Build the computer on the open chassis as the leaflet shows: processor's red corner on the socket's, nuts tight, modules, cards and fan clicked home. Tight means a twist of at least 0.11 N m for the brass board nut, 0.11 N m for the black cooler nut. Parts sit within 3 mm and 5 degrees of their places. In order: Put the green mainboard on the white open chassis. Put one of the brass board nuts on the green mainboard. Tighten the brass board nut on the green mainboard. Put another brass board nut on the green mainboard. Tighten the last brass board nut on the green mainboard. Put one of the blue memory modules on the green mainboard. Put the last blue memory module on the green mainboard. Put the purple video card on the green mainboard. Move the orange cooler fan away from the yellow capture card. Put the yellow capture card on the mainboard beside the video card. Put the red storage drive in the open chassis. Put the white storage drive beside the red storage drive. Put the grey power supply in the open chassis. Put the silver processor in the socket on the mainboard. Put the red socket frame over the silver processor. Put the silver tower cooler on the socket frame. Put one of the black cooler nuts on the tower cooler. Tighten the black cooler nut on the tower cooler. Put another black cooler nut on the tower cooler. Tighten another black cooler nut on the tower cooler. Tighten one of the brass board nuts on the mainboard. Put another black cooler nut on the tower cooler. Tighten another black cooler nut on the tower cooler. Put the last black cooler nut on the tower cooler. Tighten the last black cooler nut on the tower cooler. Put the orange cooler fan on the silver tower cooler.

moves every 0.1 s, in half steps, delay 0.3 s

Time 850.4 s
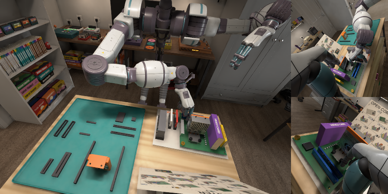C542 R573660388504600505528504404059t521503653i522610655m509554593e449595390 L632579411500600500574500567119t521512652i534373655m509371655e702564519

hold
R500500500
hold
R505500488
R506500476
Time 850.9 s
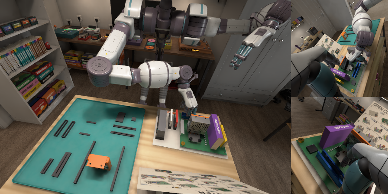C542 R577660389504600505529504404060t521503654i522613655m509554593e453596389 L632579410500600500574500567119t521512652i534373655m509371655e702564519

R501500473e496490498
R492502475i499505499e489488499
R485500479i498507499
R479502481i496511498
R476502484i495513498
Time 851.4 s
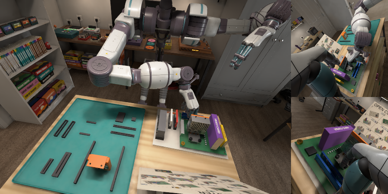C542 R578660386504600505529504404058t521503654i523608655m509554593e453595389 L632579411500600500574500567119t521512652i534373655m509371655e702564519

R473502486i493515498
R470502489498506501500i491517497
R468502493i489517496
R467502499i487517496
R470502504i485515496
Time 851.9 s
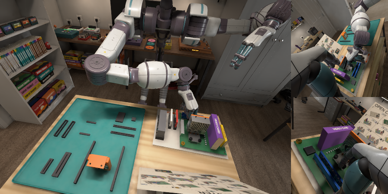C542 R576660385504600506532504405057t521503654i528606656m509554593e450594390 L633579411500600500574501567119t521512652i534373655m509371655e702564519

R481502508i484511496e504502499
R495500507i483508496
R512500498i487507496
R527502495
R527502483i494505497
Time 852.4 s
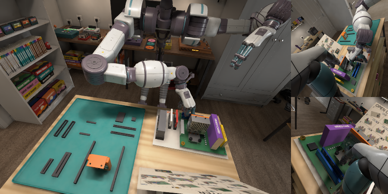C542 R574660389505600506534504406062t521503654i525616655m509554593e447594391 L633579411500600500574501567119t521512652i534373655m509371655e702564519

R517502470i494506497
R504502468i494509497
R491504468i494513497e492490499
R481504471i495514497
R475504476
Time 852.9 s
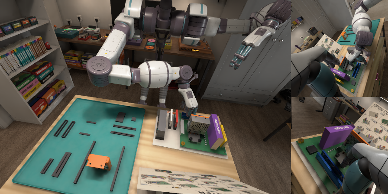C542 R578659387504600505529504404058t521503654i519609654m509554593e453596389 L632579411500600500574500567119t521512652i534373655m509371655e702564519

R474506488i496507498
R480502498i500496501
R487498506i502491502
R489498512i503490503
R489500517i503493502
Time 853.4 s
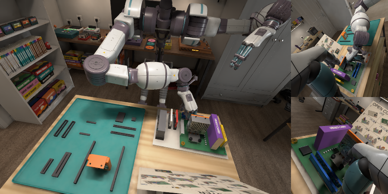C542 R574660382504600505529504404066t521503654i518623652m509554593e449594390 L632579410500600500574500567119t521512652i534373655m509371655e702564519

R491502523i503493502
R503502526i503494501e509502498
R518500524e522500492
R527500514i500500499
R531500500i499502500
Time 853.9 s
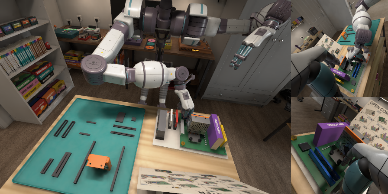C542 R571660386504600505529503404061t521503653i520614655m509554593e446595391 L632579410500600500574500567119t521512652i534373655m509371655e702564519

R524500485
R511500475
R499500474
R491500474i499506499
R485500479i498508498e483490501
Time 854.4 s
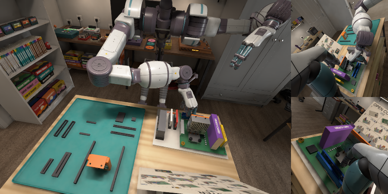C542 R577660388504600505529504404059t521503654i522610655m509554593e453596389 L632579411500600500574500567119t521512652i534373655m509371655e702564519

R481500480i496511498e483488501
R476502484i495514498
R471502487i495517498
R468502490i493518497
R468502493i491518496
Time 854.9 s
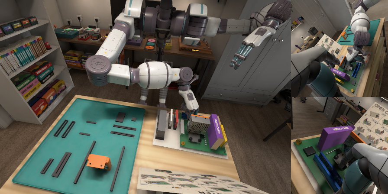C542 R577660384504600505531504405056t521503654i526603656m509554593e451594389 L633579411500600500574500567119t521512652i534373655m509371655e702564519

R470502499i489518495
R471502503i486515495
R482500507i485512496
R492498509i483507497e516504497
R493498504i483503497e515500496
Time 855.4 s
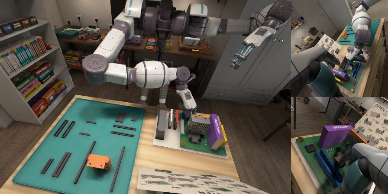C542 R574660387505600506534504406061t521503654i530614655m509554593e447594391 L633579411500600500574501567119t521512652i534373655m509371655e702564519

R491498495i486502497
Ri492502498
Ri492501498
R500498497i498497500
R500484497t500504500i501492501
